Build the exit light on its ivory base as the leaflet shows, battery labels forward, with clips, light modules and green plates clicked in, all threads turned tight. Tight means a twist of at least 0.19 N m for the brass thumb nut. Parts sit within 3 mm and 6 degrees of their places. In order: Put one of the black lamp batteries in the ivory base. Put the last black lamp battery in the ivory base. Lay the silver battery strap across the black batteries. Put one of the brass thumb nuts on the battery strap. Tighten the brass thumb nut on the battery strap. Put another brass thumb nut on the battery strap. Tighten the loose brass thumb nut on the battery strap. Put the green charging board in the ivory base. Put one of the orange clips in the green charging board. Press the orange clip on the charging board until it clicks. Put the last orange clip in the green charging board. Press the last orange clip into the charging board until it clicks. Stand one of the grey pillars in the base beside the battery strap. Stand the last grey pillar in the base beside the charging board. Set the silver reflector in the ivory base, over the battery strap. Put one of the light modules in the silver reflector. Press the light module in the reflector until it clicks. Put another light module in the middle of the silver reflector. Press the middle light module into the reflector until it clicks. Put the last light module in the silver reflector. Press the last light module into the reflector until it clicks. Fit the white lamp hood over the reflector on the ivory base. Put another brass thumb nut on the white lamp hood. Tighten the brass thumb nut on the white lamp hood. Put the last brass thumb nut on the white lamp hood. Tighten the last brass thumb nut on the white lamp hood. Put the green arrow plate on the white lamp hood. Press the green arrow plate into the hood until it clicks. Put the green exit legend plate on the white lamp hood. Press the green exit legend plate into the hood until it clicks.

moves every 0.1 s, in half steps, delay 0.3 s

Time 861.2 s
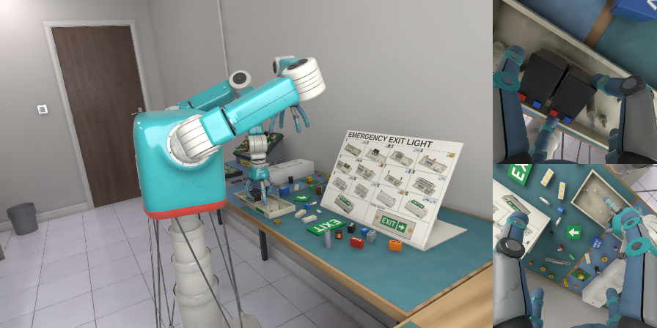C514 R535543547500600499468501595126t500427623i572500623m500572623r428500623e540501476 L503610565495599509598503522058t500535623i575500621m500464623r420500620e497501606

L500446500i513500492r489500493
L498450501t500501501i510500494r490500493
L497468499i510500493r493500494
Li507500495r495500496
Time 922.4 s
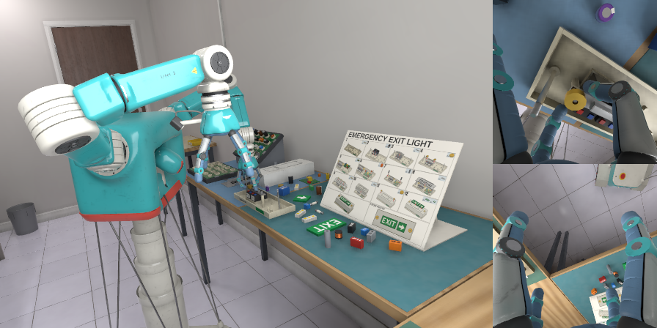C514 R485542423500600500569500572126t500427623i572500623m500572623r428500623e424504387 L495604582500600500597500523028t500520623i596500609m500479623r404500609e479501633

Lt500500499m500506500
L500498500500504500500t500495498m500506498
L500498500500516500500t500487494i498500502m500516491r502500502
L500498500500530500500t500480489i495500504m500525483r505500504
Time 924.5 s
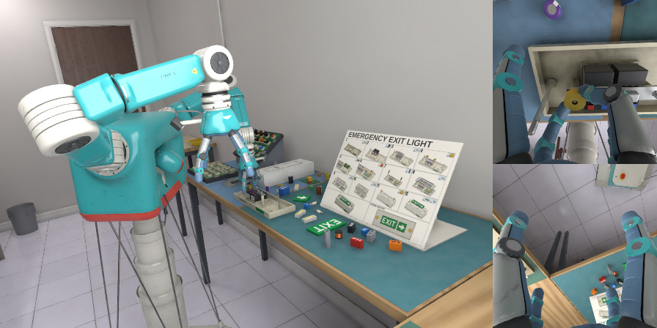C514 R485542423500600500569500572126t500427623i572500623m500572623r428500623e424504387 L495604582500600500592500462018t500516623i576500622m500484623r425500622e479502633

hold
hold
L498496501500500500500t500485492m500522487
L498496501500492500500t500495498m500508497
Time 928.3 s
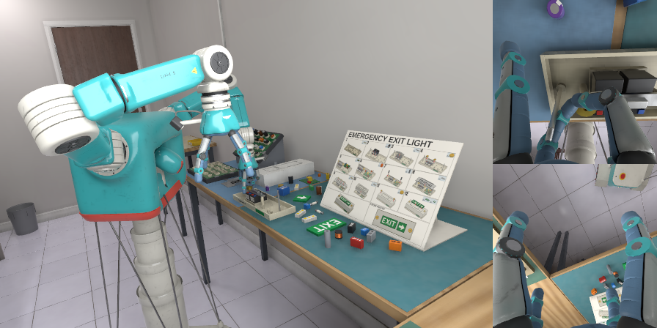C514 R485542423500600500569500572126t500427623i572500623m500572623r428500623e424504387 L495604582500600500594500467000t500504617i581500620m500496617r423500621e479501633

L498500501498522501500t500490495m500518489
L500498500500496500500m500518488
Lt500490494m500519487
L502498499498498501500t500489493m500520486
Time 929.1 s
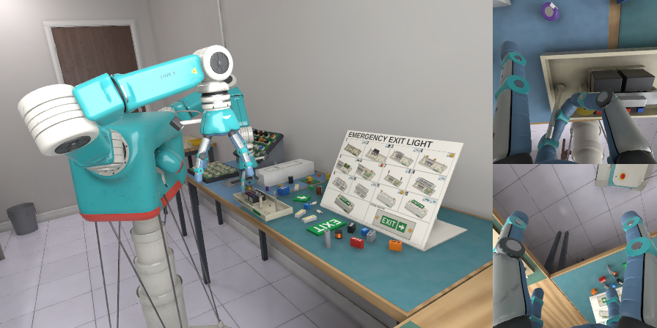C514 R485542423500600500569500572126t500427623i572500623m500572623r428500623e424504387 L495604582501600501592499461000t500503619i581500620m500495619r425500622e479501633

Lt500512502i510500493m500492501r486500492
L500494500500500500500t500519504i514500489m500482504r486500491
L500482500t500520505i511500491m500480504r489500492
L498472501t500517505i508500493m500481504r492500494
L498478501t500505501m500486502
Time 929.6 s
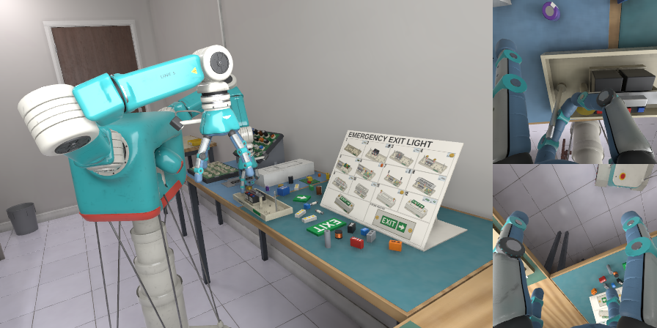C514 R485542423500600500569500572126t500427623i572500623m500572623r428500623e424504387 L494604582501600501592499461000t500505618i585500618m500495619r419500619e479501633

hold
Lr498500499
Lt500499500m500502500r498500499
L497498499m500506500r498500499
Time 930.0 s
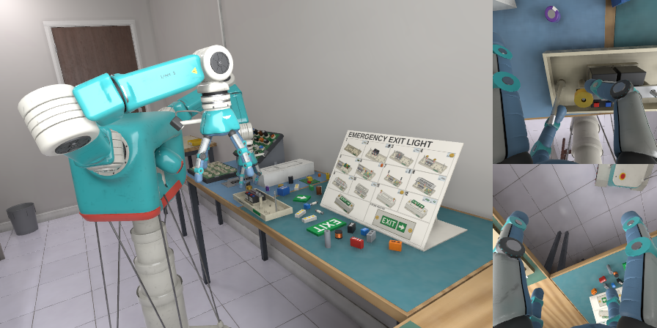C514 R485542423500600500569500572126t500427623i572500623m500572623r428500623e424504387 L495600582501600501592499461037t500525624i592500612m500474623r407500611e478499634

L496498493
L496500487498500501500m500505500
L494502483
L493502486
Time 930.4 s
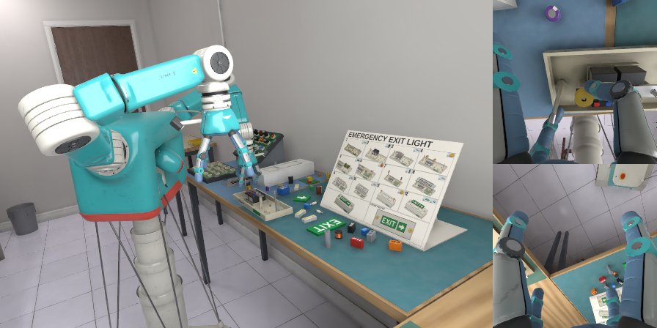C514 R485542423500600500569500572126t500427623i572500623m500572623r428500623e424504387 L495600582501600501592499461038t500524623i592500612m500472624r404500609e478499634

L496500491
hold
hold
L498498501
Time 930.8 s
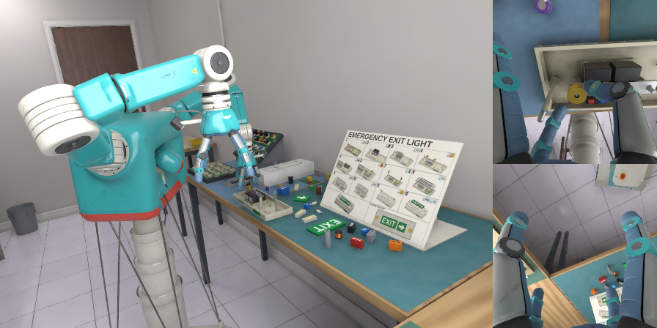C514 R485542423500600500569500572126t500427623i572500623m500572623r428500623e424504387 L494601579501600500592500461033t500523623i592500612m500477624r405500609e479499632

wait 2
Lt500501500m500499500
L500496500500496500500
L500496500500478500500
L498496501500458500500e500494496
L498496501500450500500
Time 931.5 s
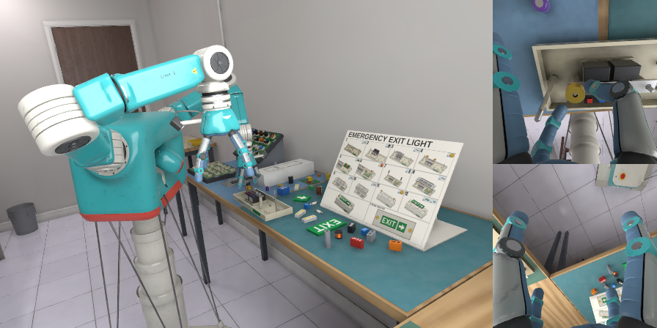C514 R485542423500600500569500572126t500427623i572500623m500572623r428500623e424504387 L493601579500600500592500461034t500524623i592500612m500477624r405500609e479500632

L497498499500448500500
L499506498500448500500
L500512500500452500500
L498512501500470500500
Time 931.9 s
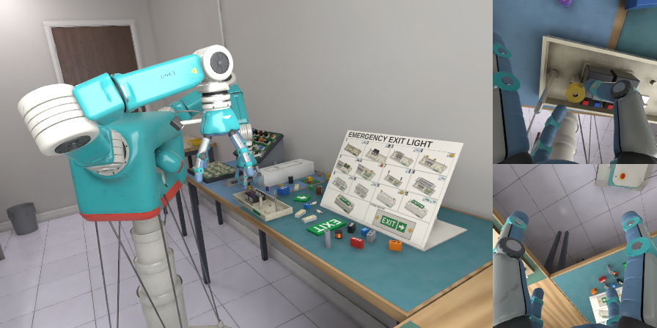C514 R485542423500600500569500572126t500427623i572500623m500572623r428500623e424504387 L494600579500600500600500491035t500524623i592500612m500476624r405500609e479499631

L498510501e505502491
hold
hold
hold
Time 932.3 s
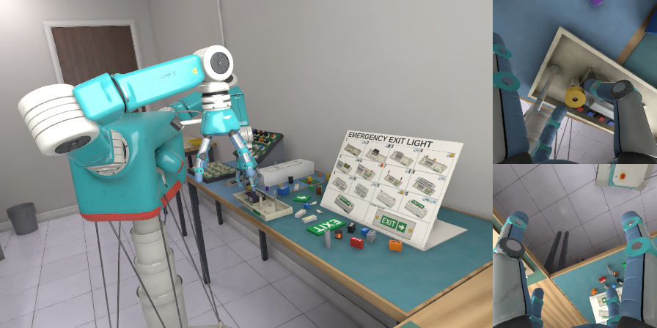C514 R485542423500600500569500572126t500427623i572500623m500572623r428500623e424504387 L493603579500600500598500519035t500524623i592500612m500476624r405500609e480500631

L498498501
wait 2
Lt500495500m500506500
L499498498
Lt500495500m500506500
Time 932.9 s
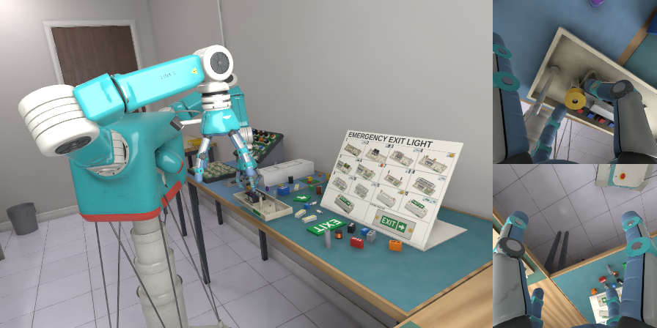C514 R485542423500600500569500572126t500427623i572500623m500572623r428500623e424505387 L493604579500600500598500519035t500524623i592500612m500476624r405500609e481500630

Lt500495500m500507499
Lt500495500m500507499
Lm500502499
Lt500492496i503500497m500512494r500500499
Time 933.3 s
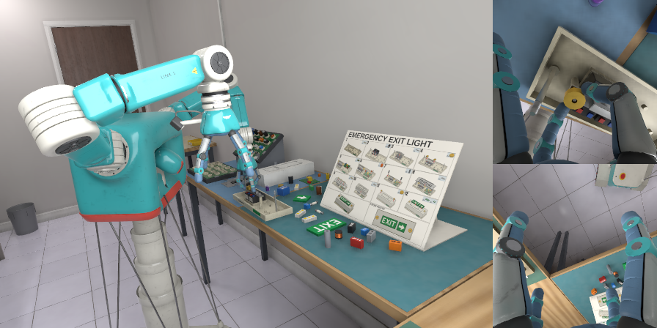C514 R485542423500600500569500572126t500427623i572500623m500572623r428500623e425505387 L494604578500600500598500518024t500519623i592500612m500482624r405500609e481500629

L498498501500502500500t500485491i501500499m500523486r502500502
L498498501500516500500t500480487i498500502m500530480r505500504
L498498501500530500500t500481488i496500503r506500504
L498498501500536500500i496500503r506500504
L498498501500538500500i496500502r506500504
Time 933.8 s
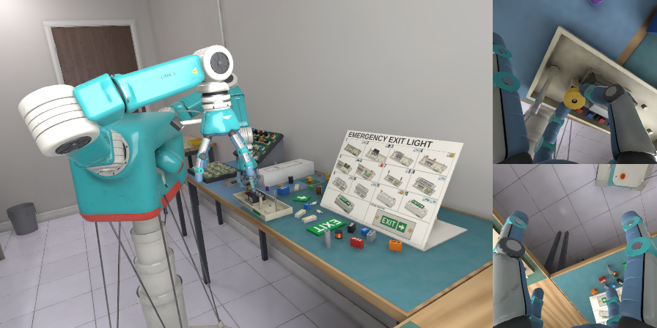C514 R485542423500600500569500572126t500427623i572500623m500572623r428500623e425505387 L494604578500600500598500518019t500516623i591500613m500483623r407500611e481500629

L498496501500538500500i497500502m500529481r506500504
L498496501500536500500i496500502r506500503
L498498501500528500500i495500503r506500503
L498498501500518500500i495500503r505500503
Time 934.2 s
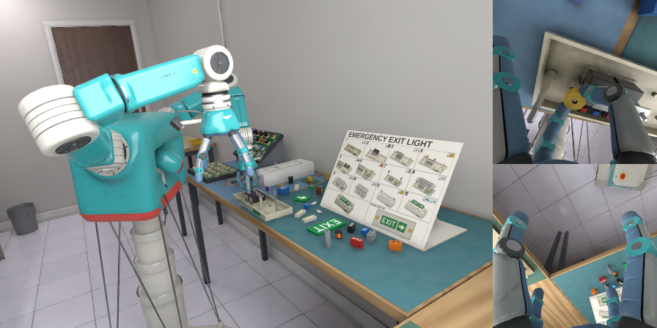C514 R485542423500600500569500572126t500427623i572500623m500572623r428500623e425505387 L494604578500600500600500490019t500516623i586500617m500484623r414500617e481501630

L498498501500514500500i495500503r505500503
L499498503500514500500
L500498504500514500500e500492496
L500496504500512500500
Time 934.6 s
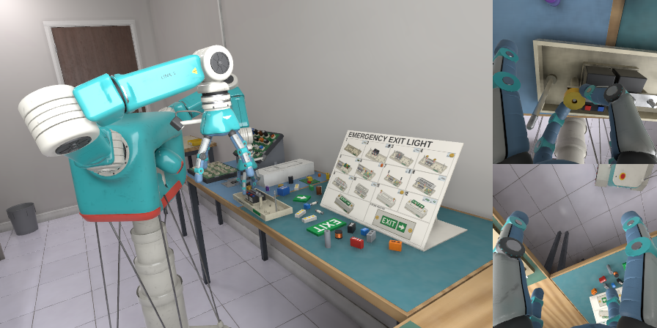C514 R485542423500600500569500572126t500427623i572500623m500572623r428500623e425505387 L493604578500600500596500473019t500516623i581500620m500484623r421500620e481501630

hold
hold
hold
L500496500500510500500t500484491m500524485
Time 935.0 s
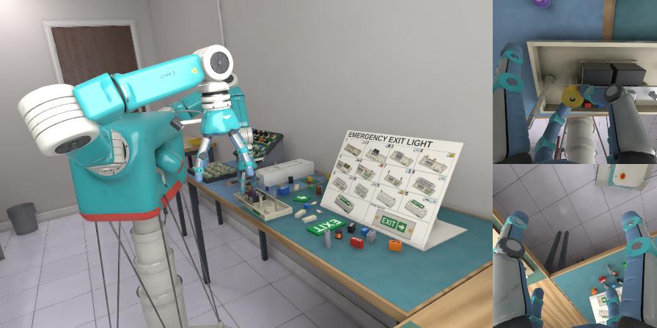C514 R485542423500600500569500572126t500427623i572500623m500572623r428500623e424504387 L493604578500600500593500464017t500516622i578500621m500485623r424500622e481500629

L500496500500520500500t500490495m500516492
L500496500499522498500t500492497m500513494
L497498499499520498500t500490495m500516491
L497498499500514500500t500488494m500519489r500500499
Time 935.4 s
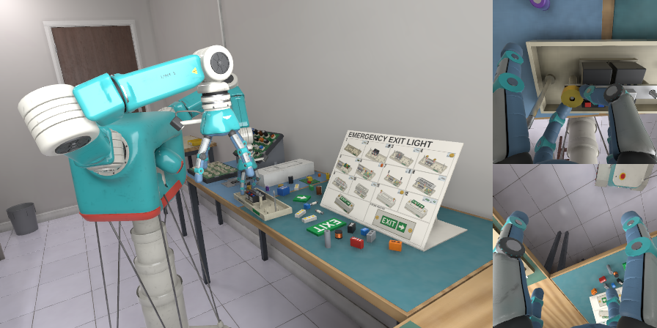C514 R485542423500600500569500572126t500427623i572500623m500572623r428500623e424504387 L494604579499600500592501461017t500515622i578500621m500485623r424500622e481500630

Lt500486492m500522487
Lt500484491m500523486
Lt500482489m500526483
Lt500486492m500521487
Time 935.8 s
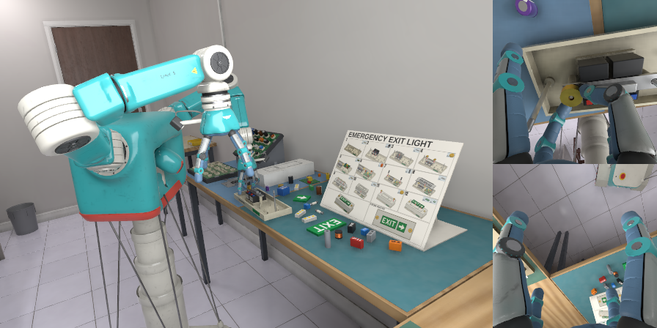C514 R485542423500600500569500572126t500427623i572500623m500572623r428500623e424504387 L493604578500600500586500448017t500516623i578500621m500485623r425500622e481501630

L500496500500498500500t500495498m500507497
L498496501500490500500t500501500m500499500
L498492501500460500500t500503500m500498500
L498490501500426500500t500503500m500497500
L498494501502408499500t500504500m500496500
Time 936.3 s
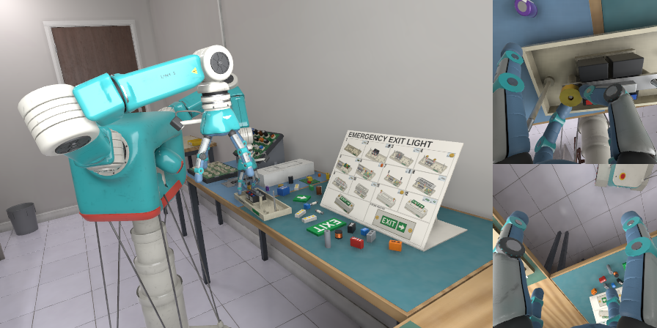C514 R485542423500600500569500572126t500427623i572500623m500572623r428500623e424504387 L494604578500600500586500450017t500516623i578500621m500485623r424500621e481501630

L498502501502412499500t500507500i509500495m500493500r490500495e503498492
L498504501500444500500t500507500i513500491m500494500r486500493
L500500500500480500500i512500492r488500493
L500498500500496500500t500499500r489500492
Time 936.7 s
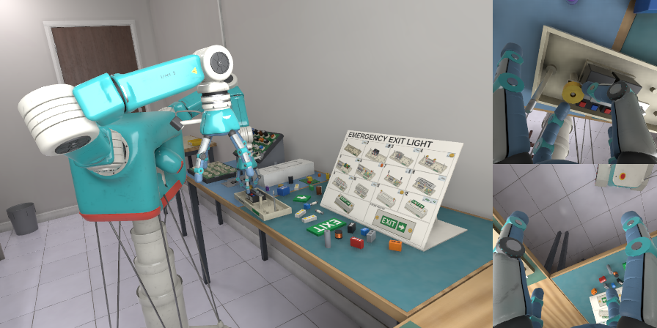C514 R485542423500600500569500572126t500427623i572500623m500572623r428500623e424504387 L493603578500600500600500502026t500521623i579500621m500482623r424500621e480501630

Lr496500496
Lt500497500i506500494m500504500r493500494
L501496506t500496500m500505500
L503496510t500496500m500505500
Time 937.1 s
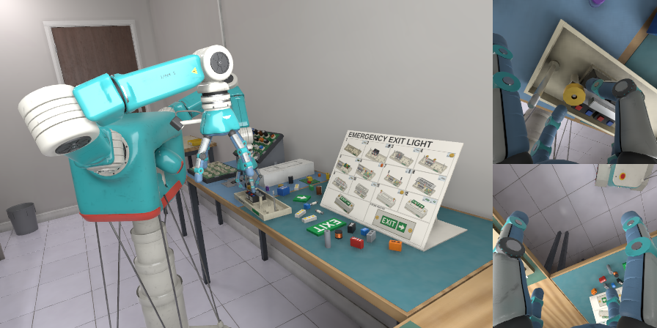C514 R485542423500600500569500572126t500427623i572500623m500572623r428500623e424505387 L494604579500600500598500519035t500525623i591500613m500477623r410500614e481500630

L504498507t500496500m500505500
Lt500496500m500505500
Lt500496500m500505500
L498496501t500496500m500500499
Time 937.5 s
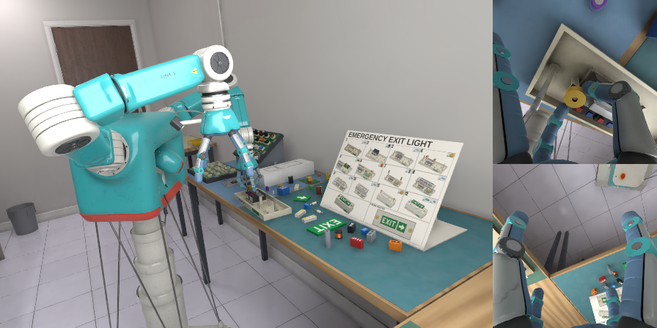C514 R485542423500600500569500572126t500427623i572500623m500572623r428500623e424505387 L494604580500600500598500519025t500520623i593500612m500482623r405500610e480500631

Lt500499500m500503499
L498498501500502500500t500492496i502500498m500514493r500500499
L498498501500516500500t500485491i499500500m500525486r503500502
L498498501500530500500t500481488i497500502m500529480r505500504
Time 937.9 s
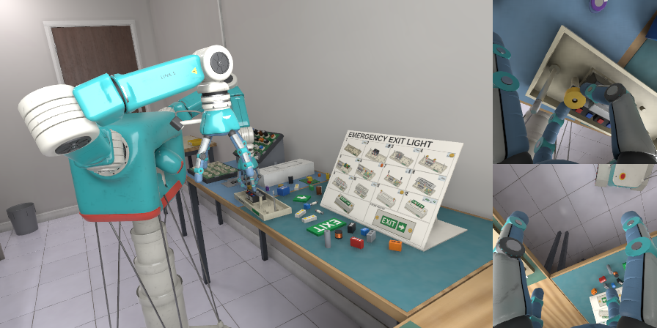C514 R485542423500600500569500572126t500427623i572500623m500572623r428500623e424505387 L494604580500600500598500519022t500518624i593500612m500482624r405500610e480500631

L500498500500536500500i496500503m500528481r505500504
L500498500500536500500i497500502m500528482r503500502
L498496501499538498500r502500502
L498496501499538498500t500482490e500496496
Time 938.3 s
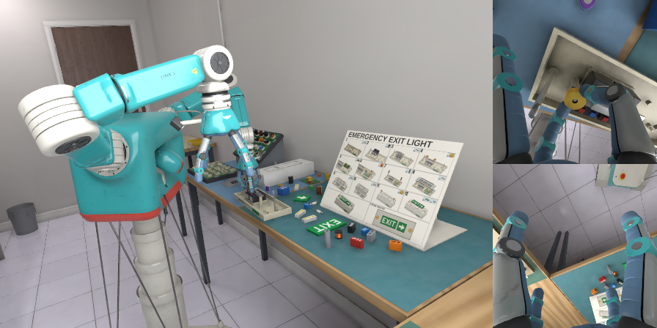C514 R485542423500600500569500572126t500427623i572500623m500572623r428500623e424505387 L494604580500600500600500504018t500516622i588500615m500485623r411500615e480501631

L499498498500538500500i501500499
L499498498500536500500
L500498500500522500500r502500501
hold
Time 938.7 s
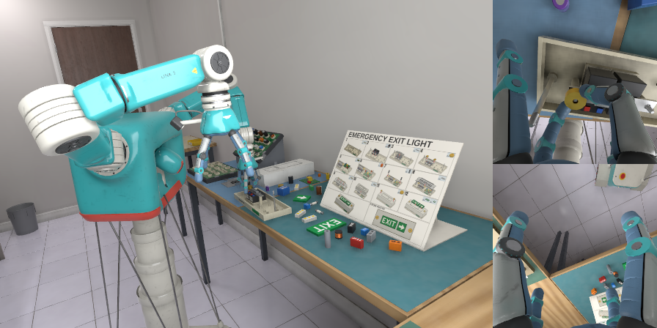C514 R485542423500600500569500572126t500427623i572500623m500572623r428500623e424504387 L494604580500600500597500476019t500516622i583500619m500484623r415500617e480501631

L498498501500504500500t500481489r503500502
Lr503500502
hold
Lt500486492i503500498m500523487r501500500
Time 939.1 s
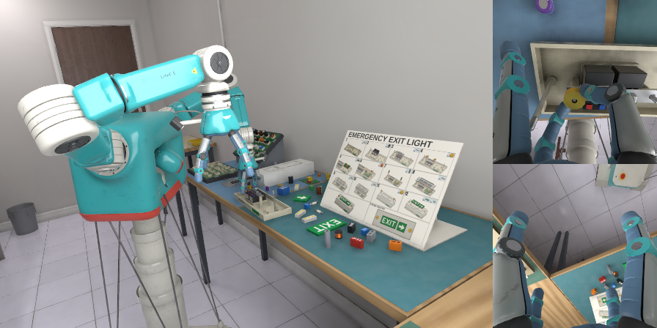C514 R485542423500600500569500572126t500427623i572500623m500572623r428500623e424504387 L494604580500600500593500464019t500517623i581500620m500484623r417500618e480501631

Lt500495498i501500499m500508497r499500499
L499498503500500500500t500501500i501500500m500499500r498500499
Lt500502500m500498500
Lt500503500m500497500
Lt500504500m500497500
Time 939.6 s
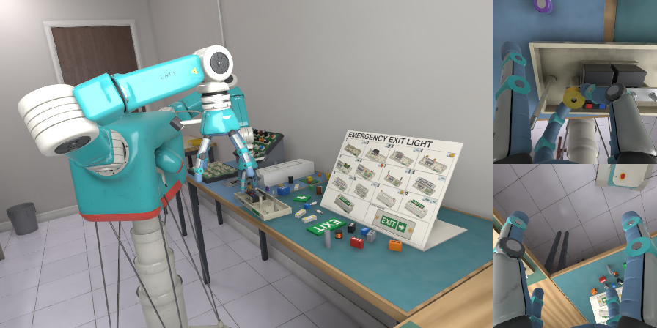C514 R485542423500600500569500572126t500427623i572500623m500572623r428500623e424504387 L494604580500600500593500463021t500518623i579500621m500483624r418500619e480501631

L500496500t500506500i508500495m500493499r494500496
L500488500t500503500i508500494m500495499r491500494
L497478499i507500495r493500495
L497474499i509500493m500499500
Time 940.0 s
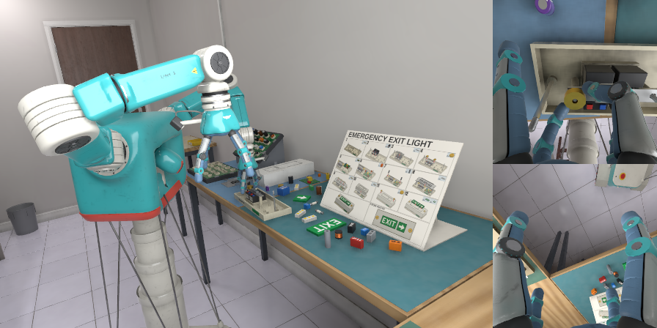C514 R485542423500600500569500572126t500427623i572500623m500572623r428500623e424504387 L494604580500600500593500464030t500523623i583500619m500479623r416500618e480501631

L500476500i509500492r497500497
L498484501i507500494r497500497
Lr497500497
hold
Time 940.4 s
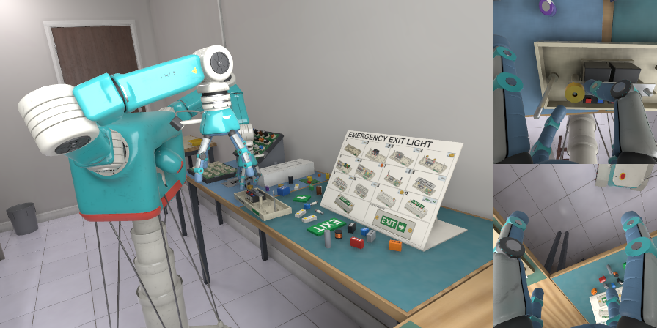C514 R485542423500600500569500572126t500427623i572500623m500572623r428500623e424504387 L494600580500600500593500464035t500524623i590500614m500476623r410500614e479499632

Li505500495
Li502500498r492500493
Lt500507502i499500500m500493502r496500496
Lt500523505i492500505m500477505r504500503
Lt500538503i486500508m500462503r515500509
Lt500536499i486500508m500460498r517500510
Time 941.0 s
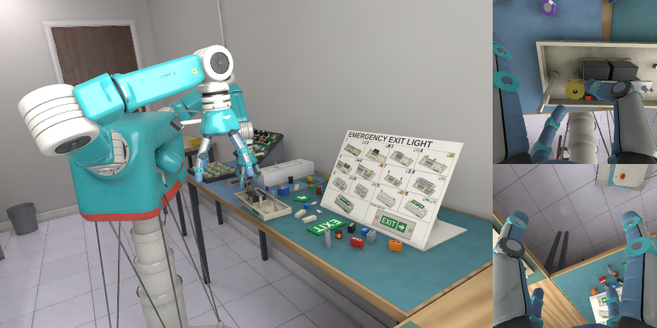C514 R485542423500600500569500572126t500427623i572500623m500572623r428500623e424504387 L494599580500600500593500464035t500524623i592500613m500476623r408500612e478498633

Lt500526495i491500504m500472495r513500506
Lr505500502
Lr500500499
Lr497500497
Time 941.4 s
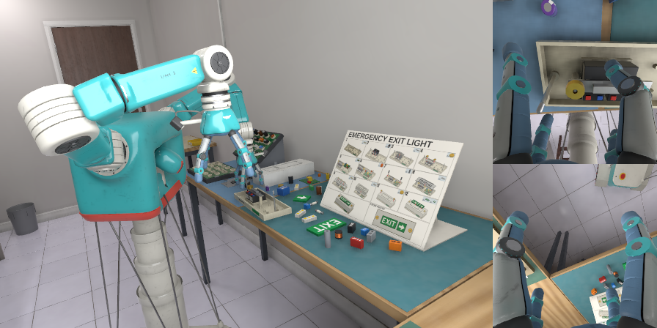C514 R485542423500600500569500572126t500427623i572500623m500572623r428500623e424504387 L494599580500600500593500464105t500560627i576500623m500442627r422500622e478498633

L501498502t500496500i499500497m500503500r500500497
L505494515500494500500t500487500i492500497m500512500r509500497
L511490532500482500500
L524486553500466500500t500490500i495500498m500510500r509500499e471512550
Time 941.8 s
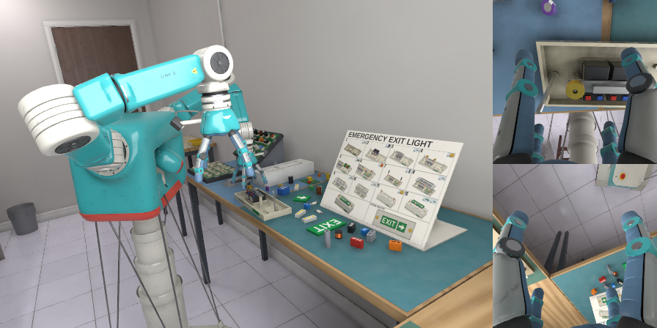C514 R485542423500600500569500572126t500427623i572500623m500572623r428500623e424504387 L494599580500600500593500464126t500572623i569500626m500428623r430500626e478498633

L538484568500452500500t500494500i491500499m500510500r511500500e466516557
L546484575500438500500t500495500i489500500m500511500r512500500
L552484575502428499500t500495500i489500500m500510500r511500500
L556486568502426499500t500494500i489500500m500510500r511500500
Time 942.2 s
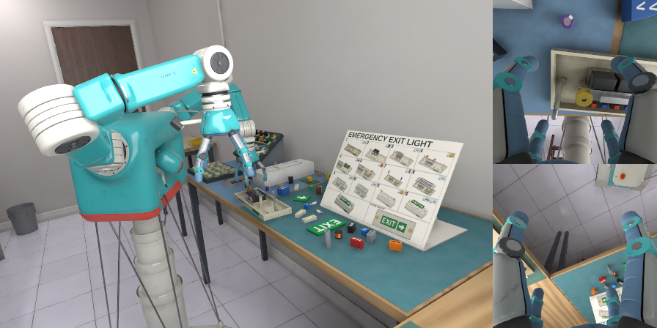C514 R485542423500600500569500572126t500427623i572500623m500572623r428500623e424505387 L498597589500600500598500481104t500558624i560500624m500441624r441500623e472500642

L555488562500426500500t500493500i489500500m500511500r512500500
L558488559500426500500t500493500i489500500m500511500r512500500e493518517
L560488558502426499500t500492500i488500500m500512500r511500500e502518508
L564490558502426499500t500492500i495500500m500505500r505500500e509510496
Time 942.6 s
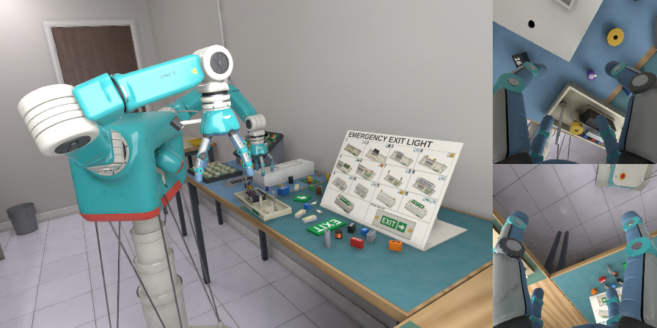C514 R485542423500600500569500572126t500427623i572500623m500572623r428500623e424504387 L509595603500600500596500527087t500552624i548500624m500452624r453500623e468501647

L568490558502428499500t500489500i494500500m500506500r504500500
L568490558502436499500t500498499i495500499m500505499r505500499
L563490551500446500500t500492498i484500496m500516496r515500496
L548490539499464498500t500497499i497500499m500503499r502500499
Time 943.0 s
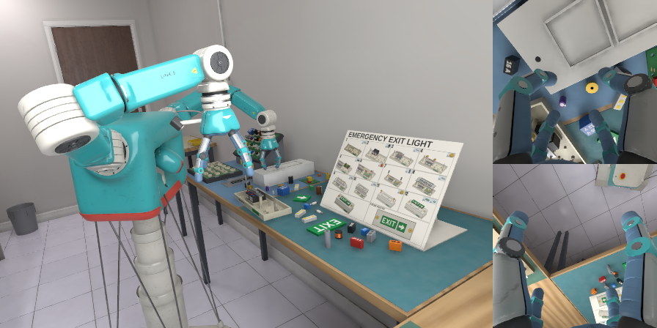C514 R485542423500600500569500572126t500427623i572500623m500572623r428500623e424504387 L522593616500600500566500575065t500543624i536500624m500464624r466500623e468504649

L533492526501480497500t500489498i489500497m500511497r510500497
L516494514502490499500t500498501i507500502m500493502r493500502
hold
L500498500
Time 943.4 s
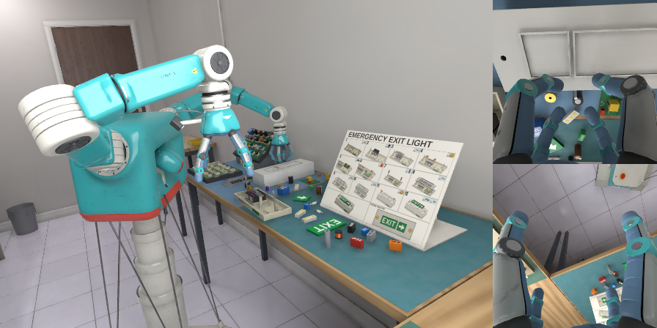C514 R485542423500600500569500572126t500427623i572500623m500572623r428500623e424505387 L535591627500600499531501595047t500534622i526500622m500474622r475500621e472507646

hold
Li501500500m500499500 B501500499
B508500490
B520500473
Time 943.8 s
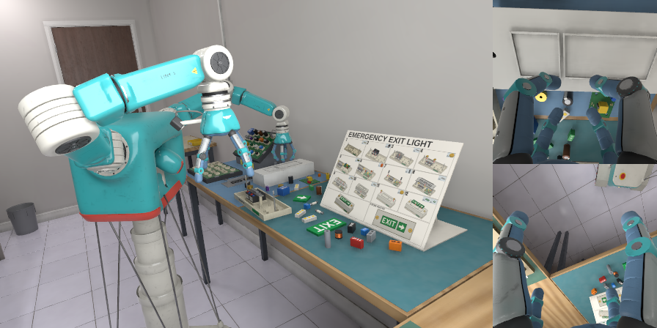C514 R485542423500600500569500572126t500427623i572500623m500572623r428500623e424505387 L538591629500600500527500596050t500532623i531500623m500469623r469500623e473508645

R503500496 L505500496 B533499455
B542498443
B546497437
B545495444
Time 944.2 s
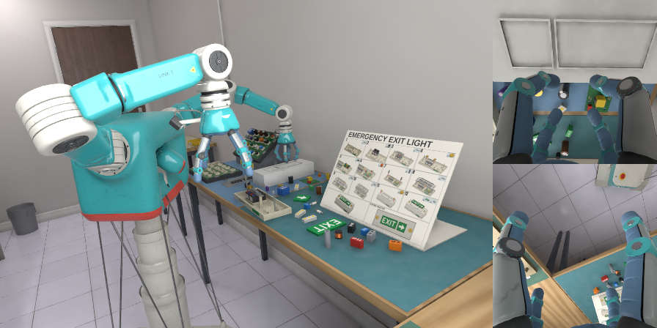C514 R485541420500600500571500570126t500427623i572500623m500572623r428500623e424505386 L544591624500600500530500595051t500532623i532500623m500468623r468500623e481508642

B537494461
B525492484
R497496504 L495494507 B511490509
hold
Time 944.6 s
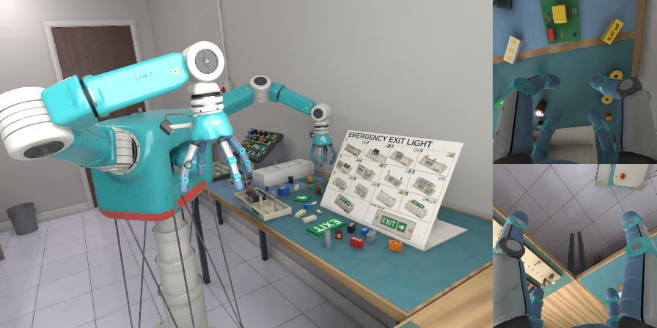C514 R482542403500600500584500555126t500427623i572500623m500572623r428500623e414505382 L580591592500600500548500588051t500532623i532500623m500468623r468500623e521508622

R494494505
hold
hold
hold
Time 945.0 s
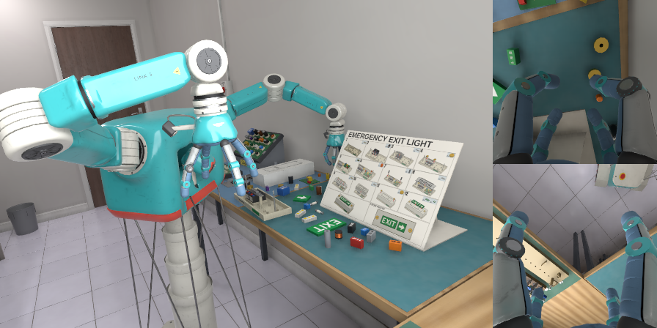C514 R485542400500600500585500552126t500427623i572500623m500572623r428500623e417505381 L588591586500600500550500586051t500532623i532500623m500468623r468500623e530508618

hold
hold
hold
hold
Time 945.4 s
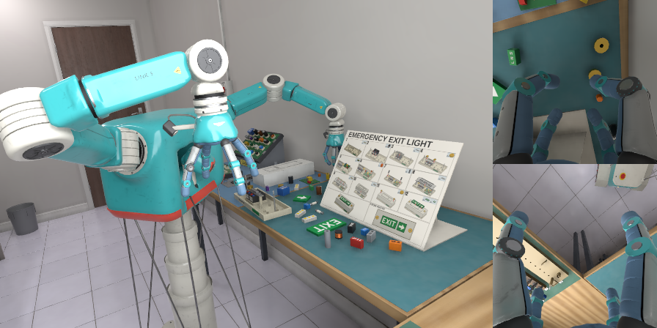C514 R485542400500600500585500552126t500427623i572500623m500572623r428500623e417505381 L588591586500600500551500586051t500532623i532500623m500468623r468500623e530508618

L507512501t500495500i496500500m500504500r504500500 B500500500
L518532500t500496499i494500499m500506499r506500499
L530556498t500497500i497500500m500504500r503500500
L536574500t500496499i494500498m500507498r506500498
